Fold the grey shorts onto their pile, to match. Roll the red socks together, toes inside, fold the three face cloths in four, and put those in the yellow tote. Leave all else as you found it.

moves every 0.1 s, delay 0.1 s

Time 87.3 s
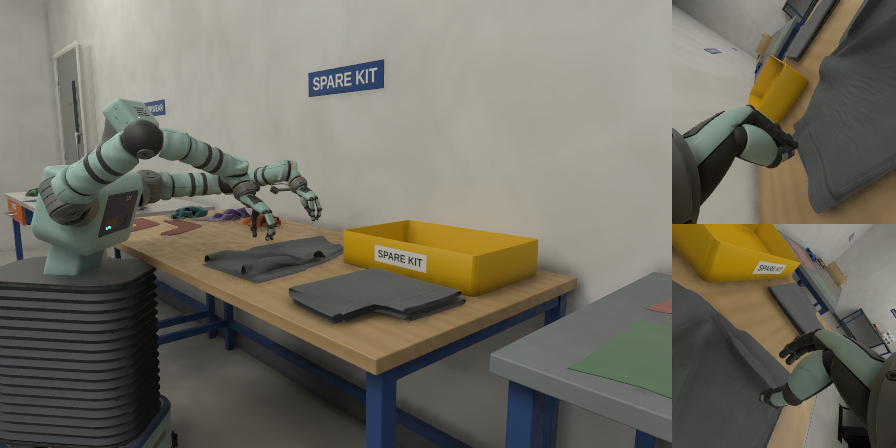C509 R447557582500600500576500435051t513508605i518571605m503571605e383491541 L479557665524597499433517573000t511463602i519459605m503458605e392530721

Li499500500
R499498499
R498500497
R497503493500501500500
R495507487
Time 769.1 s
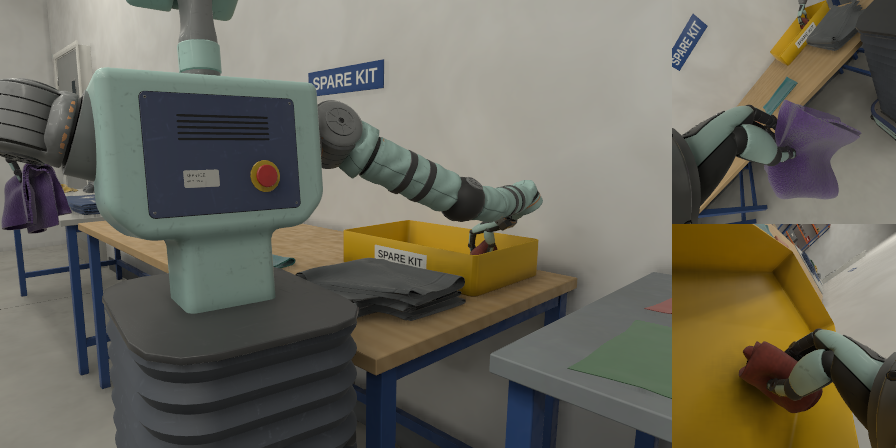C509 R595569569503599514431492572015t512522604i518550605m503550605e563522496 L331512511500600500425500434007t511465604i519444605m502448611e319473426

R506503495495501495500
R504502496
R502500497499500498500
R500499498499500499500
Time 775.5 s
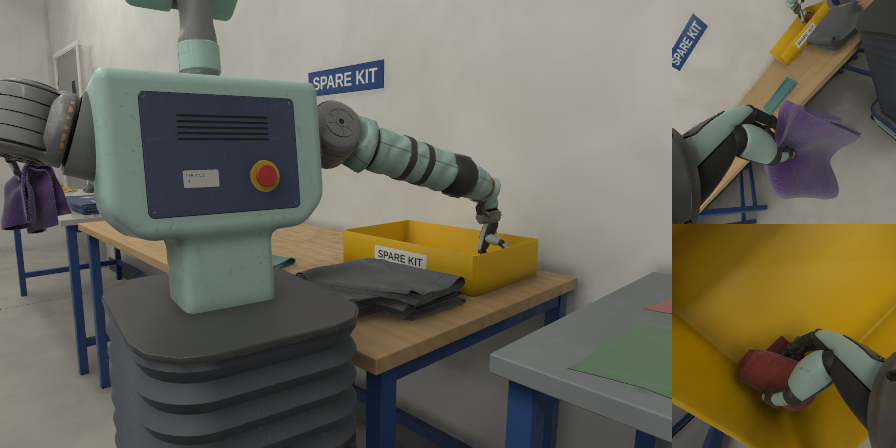C509 R608572560555567449461574555050t512509604i518571605m504572605e563511508 L331512511500600500425500434007t511465604i519444605m502448611e319473426

R498497501t501505500i500498500m500501500
R498496501t501510499i500494500m500497500
R498496501t501514499i500491500m499495500
Ri500492500m500494500
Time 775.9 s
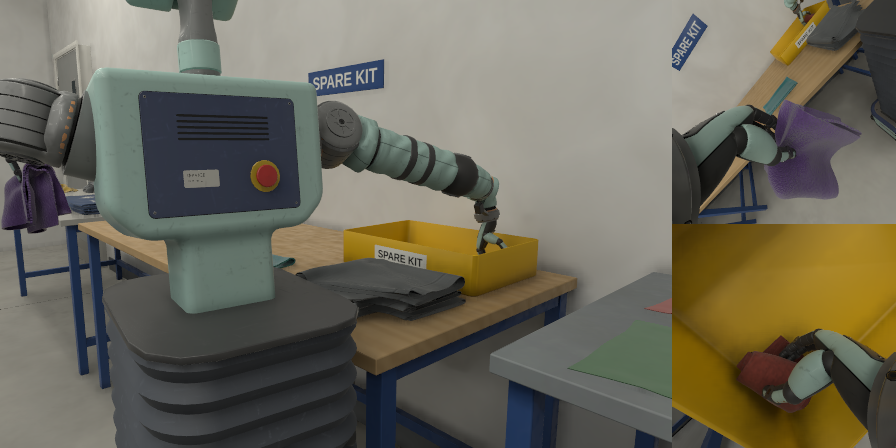C509 R607571561555567449461574555042t513515604i518568605m504572605e563511509 L331512511500600500425500434007t511465604i519444605m502448611e319473426

R499498499t500505499m500495500
Rt500502500i500497500m500495500
Rt499500500
Rt500499501
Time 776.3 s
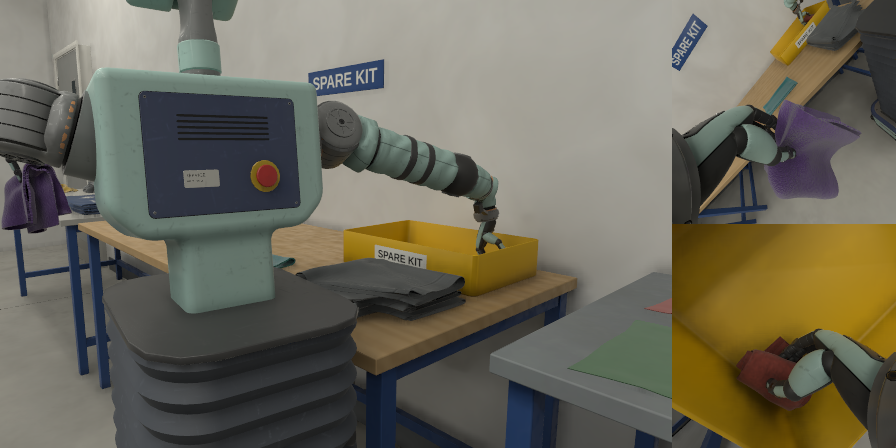C509 R607571562555567449461574555029t513522604i518562605m504565605e563511509 L331512511500600500425500434007t511465604i519444605m502448611e319473426

hold
Rt500499500m500499500
R498498500501500500500
R496497502501500501500
R495496504502500502500
R494496506502499502500
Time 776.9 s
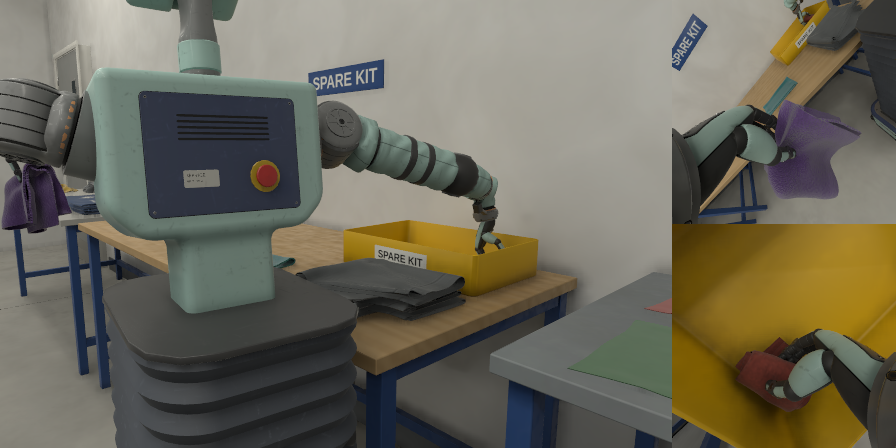C509 R606571562555567450461573555029t513521604i518561605m504564605e563511509 L331512511500600500425500434007t511465604i519444605m502448611e319473426

R493495506502499502500
R492494506502500502500
R493493505503500502500
R493492505503500502500
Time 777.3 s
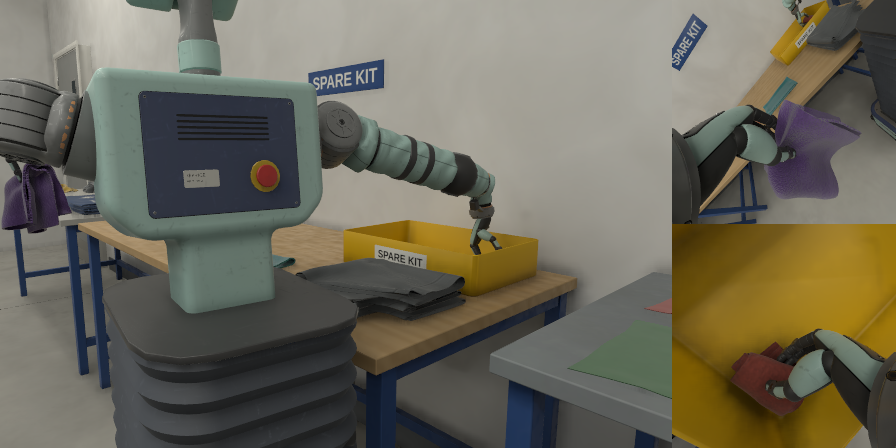C509 R603570565552570452458570557029t513520604i518561605m504564605e563511510 L331512511500600500425500434007t511465604i519444605m502448611e319473426

R494492505502500502500t500499500
R493491505502499502500t500491501i500506500m500503501
R493489504504499504500t500489501i500508500m500506501
R493487503506500505500m500505500
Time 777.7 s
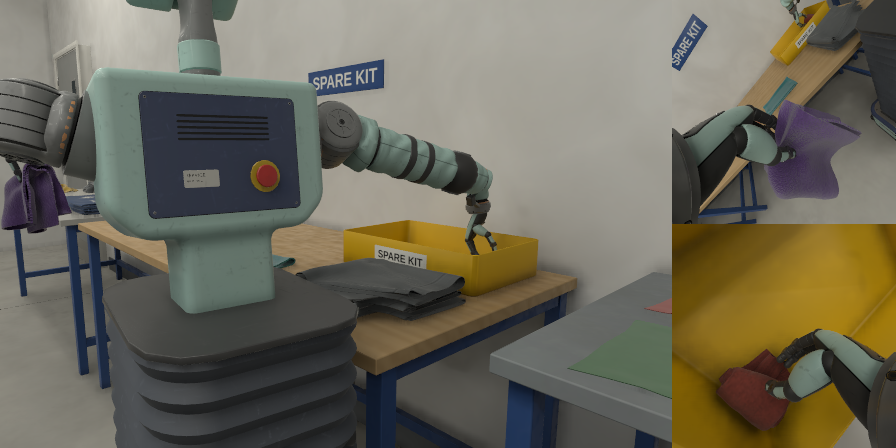C509 R600567568551574455455567559032t513519604i518562605m504564605e563510510 L331512511500600500425500434007t511465604i519444605m502448611e319473426

R493484502506500506500
R492481500506499507500
R491479500506499507500
R491477499505499506500
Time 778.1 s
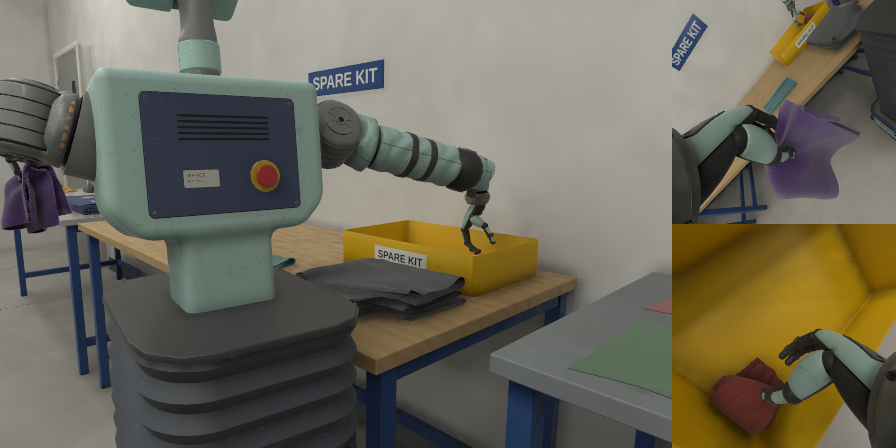C509 R597561570544582463449557564046t513510605i518569605m504569605e565508506 L331512511500600500424500434007t511465604i519444605m502448611e319473426

R491475498505499506500
R491474498506500507500
R492478498505500506500
R494484498503500504500
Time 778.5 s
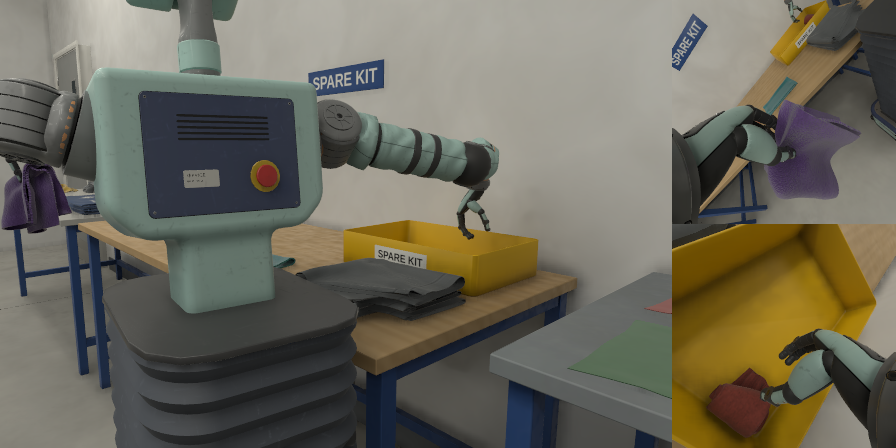C509 R593552570537588469444548568046t513510605i518569605m504569605e567504501 L331512511500600500424500434007t511465604i519444605m502448611e319473426

R497491498
hold
R500498499
hold
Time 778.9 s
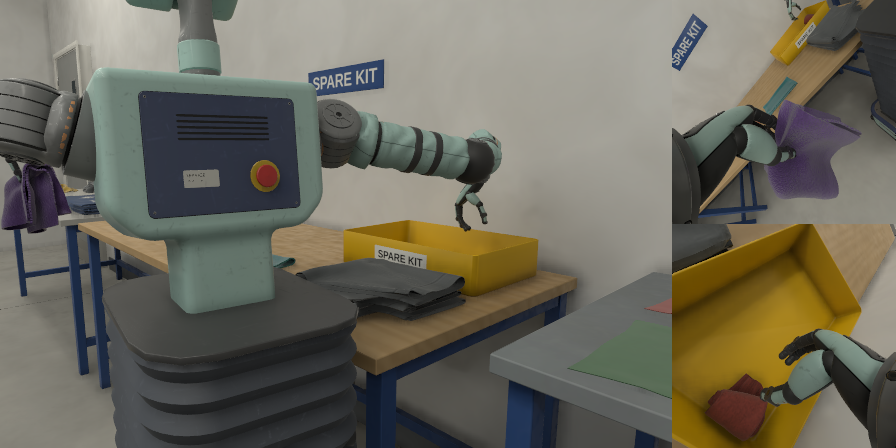C509 R591547570533590473442542570046t513510605i518569605m504569605e568503500 L331512511500600500425500434007t511465604i519444605m502448611e319473426

hold
R495492498502499502500 L496499495500498500500
R490485497504499505500 L492499491499497501500
R484478495506499508500 L489499486499495501500
